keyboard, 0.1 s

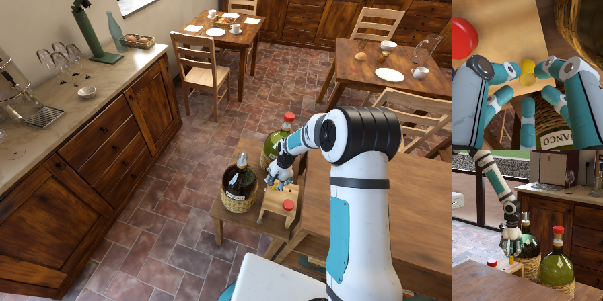R 238 830 497, 0 100 0, 1 0 100, 36, tips 0 -26 147, 25 -8 147, 15 21 147, -15 21 147, -25 -8 147. Camera 1041, 0 77 64, 100 0 0

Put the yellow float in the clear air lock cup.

> f6 x7 thumb 0 3 0 index -3 1 0 middle -2 -3 0 ring 2 -3 0 little 3 2 0
